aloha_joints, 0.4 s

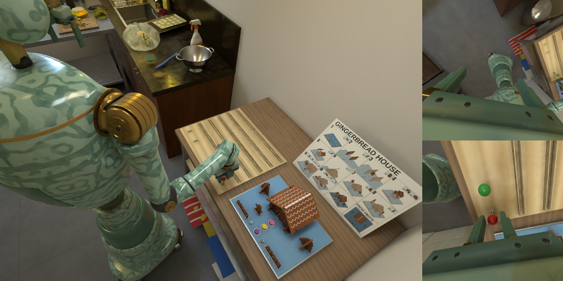R joints -14 10 36 106 59 -122 -34, 218 -466 63, 1 0 -100, 71 -71 0, 32. L joints 136 51 -110 117 158 -112 99, 347 223 520, 0 0 -100, 0 -100 0, 110. Torso joints 533. Base. Camera -287 -529 942, 62 16 -77, 29 -96 3
[2.380, 0.882, -1.926, 2.042, 2.763, -1.959, 1.722, 1.00, -0.237, 0.166, 0.627, 1.852, 1.030, -2.136, -0.591, 0.29, 0.533, 0.000, 0.000, 0.000]

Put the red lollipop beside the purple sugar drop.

[2.380, 0.882, -1.926, 2.042, 2.763, -1.959, 1.722, 1.00, -0.237, 0.167, 0.626, 1.850, 1.028, -2.132, -0.592, 0.25, 0.533, 0.000, 0.000, 0.000]
